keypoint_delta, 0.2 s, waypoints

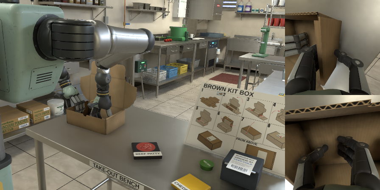R -179 528 1197, -1 100 1, -86 -2 51, 24, tips 0 -21 142, 23 21 145, 0 21 145, -23 21 145. L -325 508 1280, 43 87 -25, -75 49 44, 7, tips 0 13 143, 23 -12 145, 0 -12 144, -23 -11 144. Base. Camera 546, 1 30 96, 100 -5 0

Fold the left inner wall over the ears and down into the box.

R499497501508499494493500502t500495502i500504502m500503501r500503501 L505498500495501502487508507t500487494i500512495m500509496r500507497 B500500500
